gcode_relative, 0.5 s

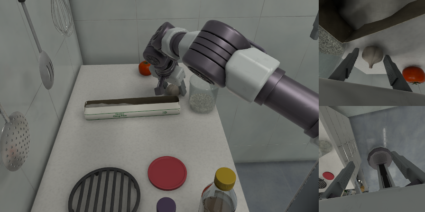R 510 54 276, 0 0 -100, 0 -100 0, 104. L 646 467 20, 33 -30 -90, 67 74 0, 68. Camera -95 617 594, 75 -10 -65, -13 -99 0

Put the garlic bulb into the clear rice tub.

T2 G91 G1 X0.2 Y-0.3 Z-1.0 A0.2 B-0.2 C-0.4 S51.6
